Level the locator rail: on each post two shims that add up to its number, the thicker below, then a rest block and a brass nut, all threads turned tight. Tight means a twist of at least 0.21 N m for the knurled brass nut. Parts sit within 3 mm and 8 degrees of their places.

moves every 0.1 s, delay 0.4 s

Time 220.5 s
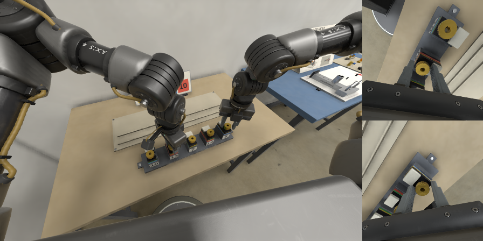C550 R551606329500600500597500476037e607513322 L491606304500600500438500579037e435516312 E490550

hold
L500500499500501500500
R500499499500516500500e498496499 L500500499500517500500
R500499499499539500500 L500500499500539500500
R500499499499553500500 L500500499500553500500e501493497
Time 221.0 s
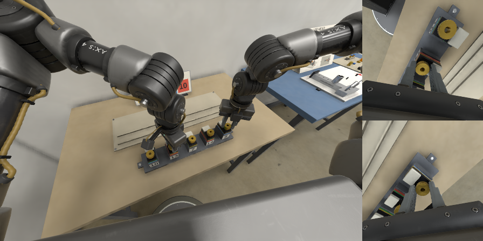C550 R551606329500600500597500476029e607513322 L491606304500600500438500579030e435516312 E490550

R500499500500556500500 L500500499500557500500
R500499500500556500500e498497499 L500500499500556500500
R500499500500557500500 L500500499500556500500
R500499500500557500500 L500500498500557501500
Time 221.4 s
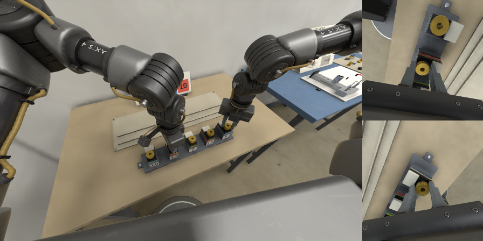C551 R551606328500600500582500442029e607512322 L492606304500600500471500596029e435514312 E490550

R500499500500557500500e499498500 L500500498500557501500e504493497
R500499500500557500500 L500500498500557500500
R500499500500557500500 L500500498499557500500
R500499500500557500500e500498499 L500500498499557501500e503494497
